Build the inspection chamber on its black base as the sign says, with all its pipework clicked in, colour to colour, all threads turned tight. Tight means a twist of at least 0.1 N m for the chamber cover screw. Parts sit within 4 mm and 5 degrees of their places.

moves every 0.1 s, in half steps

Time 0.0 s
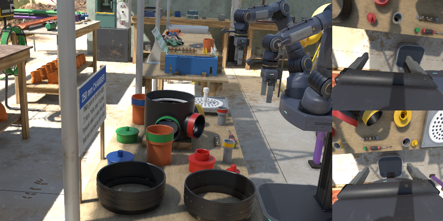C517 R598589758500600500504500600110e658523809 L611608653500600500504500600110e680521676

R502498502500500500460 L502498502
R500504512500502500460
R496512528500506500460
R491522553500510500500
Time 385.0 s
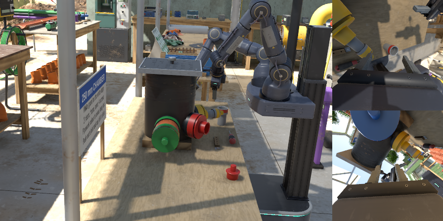C517 R541637804494500400577564495043e584570878 L575635771509589545528454584088e610519723

L545536567465544517500
L543536565465544517500
L540534562467542518500
L540532560467540518500
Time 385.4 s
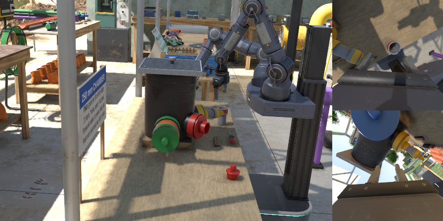C517 R541637804494500400577564495043e584570879 L584643784507598520557479579088e609518745

L535526553472536514500
L526522542478528511500
L518518527485520508500
L514514516491512505500
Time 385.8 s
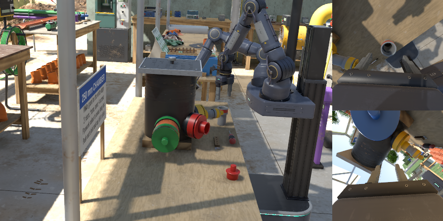C517 R541637805494499400577564495043e583570878 L589648794501600502574498567088e614520767

L507506507
hold
L500500498500500500500
hold
L502498498
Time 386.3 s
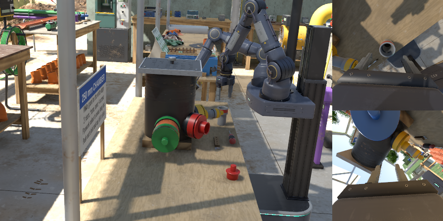C517 R541637804494500400577564495043e583570878 L590649794501600500575499566088e615520769

hold
hold
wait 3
L501500496
hold
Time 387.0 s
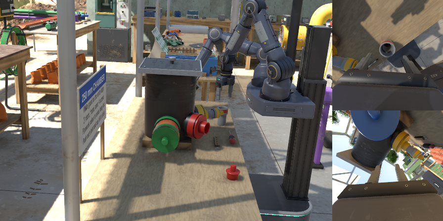C517 R541637805494499400577564495043e584570878 L590649794501600500575499566088e615520769

hold
hold
L502518498
L500538498
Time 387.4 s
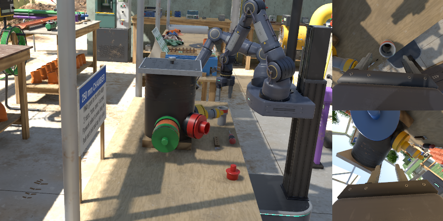C517 R541637804494500400577564495043e583570879 L590651794501600500575499566088e614521770

L501558496
L500568498500500502500
L502572498
L502564500
